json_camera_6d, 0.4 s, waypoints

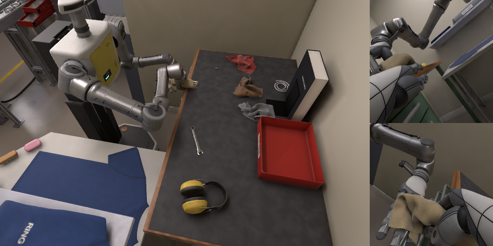R -34 -236 1370, 4 63 78, 21 -76 61, 0, tips 18 48 131, 25 60 134, 7 59 134, -11 58 131. L -101 -202 1468, 3 98 20, -2 -20 98, 39, tips 31 -105 101, 29 -155 105, 5 -166 110, -19 -157 105. Base. Camera 1820, -1 -62 -78
{"right": {"position": [-0.034, -0.236, 1.370], "rotation": [-0.977, -0.141, 0.161, 0.211, -0.763, 0.611], "gripper": 0.000, "thumb": [0.018, 0.048, 0.131], "index": [0.025, 0.060, 0.134], "middle": [0.007, 0.059, 0.134], "ring": [-0.011, 0.058, 0.131]}, "left": {"position": [-0.101, -0.202, 1.468], "rotation": [-1.000, 0.028, -0.012, -0.017, -0.202, 0.979], "gripper": 0.039, "thumb": [0.031, -0.105, 0.101], "index": [0.029, -0.155, 0.105], "middle": [0.005, -0.166, 0.110], "ring": [-0.019, -0.157, 0.105]}, "base": [0.000, 0.000, 0.000]}

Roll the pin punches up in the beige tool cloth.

{"right": {"position": [-0.033, -0.237, 1.370], "rotation": [-0.977, -0.141, 0.162, 0.211, -0.763, 0.611], "gripper": 0.000, "thumb": [0.019, 0.060, 0.126], "index": [0.023, 0.051, 0.131], "middle": [0.007, 0.057, 0.132], "ring": [-0.011, 0.058, 0.132]}, "left": {"position": [-0.101, -0.202, 1.467], "rotation": [-1.000, 0.029, -0.012, -0.017, -0.201, 0.979], "gripper": 0.039, "thumb": [0.031, -0.104, 0.101], "index": [0.029, -0.155, 0.104], "middle": [0.005, -0.166, 0.110], "ring": [-0.019, -0.157, 0.105]}, "base": [0.000, 0.000, 0.000]}
